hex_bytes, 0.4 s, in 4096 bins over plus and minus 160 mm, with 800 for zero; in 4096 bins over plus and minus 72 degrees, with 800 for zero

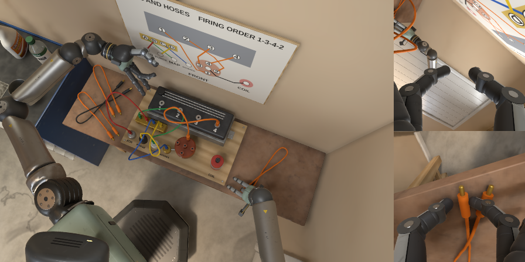R 236 1290 91, 4 99 10, -81 -2 58, 20, tips 0 -18 144, 23 103 129, 0 20 147, -23 100 132. L -158 884 501, 92 10 -37, 28 -84 47, 25, tips 0 22 145, 23 -101 130, 0 -21 147, -23 -101 131. Base. Camera 1309, 0 96 29, 100 0 0

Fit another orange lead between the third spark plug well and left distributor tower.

800800800800800800E0C80082580E800800800800800800800800800800800800800800800CCC800800800800800800800800800800800800800800800
